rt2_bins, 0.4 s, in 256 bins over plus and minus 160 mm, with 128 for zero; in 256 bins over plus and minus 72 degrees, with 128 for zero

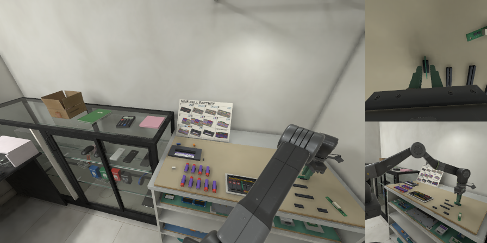R 678 -390 894, -1 0 -100, -98 -17 1, 18. Base. Camera -83 32 1552, 80 33 -50, 38 -93 0

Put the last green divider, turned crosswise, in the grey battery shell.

0 128 128 122 128 128 128 213 128 128 128
